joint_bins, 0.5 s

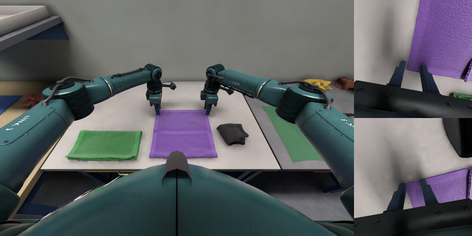R joints 75 20 -88 55 -97 83 -55, 573 -160 820, -8 0 -100, -100 1 8, 34. L joints 76 12 -90 50 84 -82 -51, 574 99 820, -6 -1 -100, -100 0 6, 34. Torso joints 386. Base. Head 0 50. Camera 106 0 1310, 64 0 -77, 0 -100 0

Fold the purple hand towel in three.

126 128 127 127 127 126 128 79 126 127 128 126 127 130 127 78 128 128 128 128 128 128
